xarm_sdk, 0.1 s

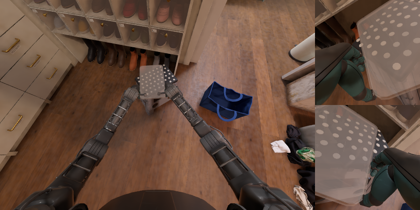R 634 -71 375, 0 5 -100, 100 -4 0, 54, tips 12 13 124, 20 81 125, 4 82 125, -12 82 122. L 617 152 375, 0 -6 -100, -99 -16 1, 54, tips 13 -12 124, 20 -82 125, 4 -82 125, -12 -83 122. Base. Head 0 69. Camera 216 1 1150, 36 0 -93, 0 -100 0
right.set_servo_cartesian([634.1, -70.7, 375.1, -179.8, -2.8, 87.7])
right.set_gripper_position(476)
right.move_thumb(11.9, 13.0, 123.7)
right.move_index(19.5, 81.4, 125.0)
right.move_middle(4.1, 82.2, 124.8)
right.move_ring(-12.5, 82.3, 121.9)
left.set_servo_cartesian([617.3, 151.9, 374.8, 179.6, -3.5, -80.7])
left.set_gripper_position(482)
left.move_thumb(12.9, -12.4, 124.0)
left.move_index(19.8, -82.1, 124.9)
left.move_middle(4.1, -81.6, 125.0)
left.move_ring(-12.4, -82.8, 121.6)
base.move(0.0, 0.0, 0.0)
head.move(0.0, 68.7)

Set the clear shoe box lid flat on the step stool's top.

right.set_servo_cartesian([634.2, -67.7, 366.1, -180.2, -2.8, 88.0])
right.set_gripper_position(488)
right.move_thumb(14.8, 12.1, 123.8)
right.move_index(20.6, 82.2, 125.1)
right.move_middle(4.1, 82.4, 124.8)
right.move_ring(-12.5, 82.5, 122.0)
left.set_servo_cartesian([617.4, 146.9, 365.8, 180.0, -3.6, -81.2])
left.set_gripper_position(478)
left.move_thumb(15.1, -12.4, 124.1)
left.move_index(20.6, -80.9, 125.0)
left.move_ring(-12.5, -83.4, 121.6)
base.move(-0.1, 0.2, 0.0)
